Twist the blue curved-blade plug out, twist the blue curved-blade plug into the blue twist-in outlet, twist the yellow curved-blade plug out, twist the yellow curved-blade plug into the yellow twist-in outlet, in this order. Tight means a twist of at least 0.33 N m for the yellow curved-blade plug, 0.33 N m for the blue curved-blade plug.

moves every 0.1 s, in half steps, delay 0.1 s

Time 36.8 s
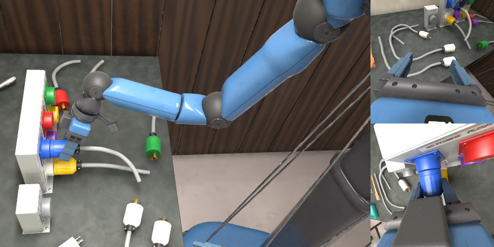C552 R455741401464587466486531594049e556696417 L540732326421550536545507589094e664695322

R501500497490500498500
R501500497491500500500
R502500499491500500500
R500500500490500498500
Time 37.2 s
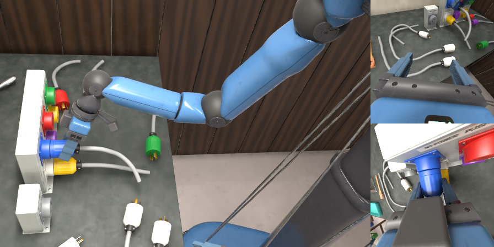C552 R455741401464586462486535593049e555696417 L540732326421550536545507589094e664695322

R500500500490500498500
R500498500488500499500
R501498497488500499500
R502498499488500499500
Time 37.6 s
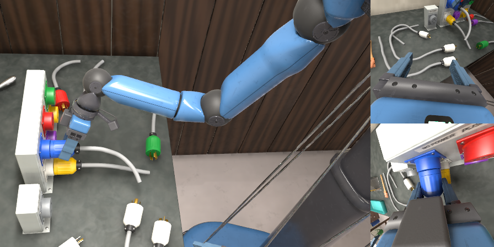C552 R455741400465584457487541590049e555696418 L540732326421550536545507589094e664695322

hold
hold
R500498500490500498500
R501498497486500498500
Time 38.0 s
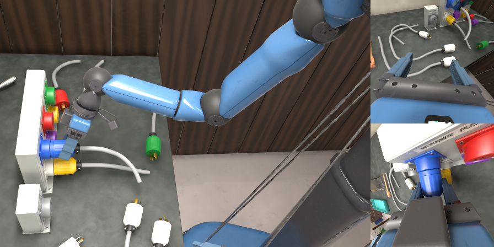C552 R455741400465582455487543589049e555696419 L540732326421550536545507589094e664695322

R502498499486500498500
R502498499488500497500
R506500499
R510500502
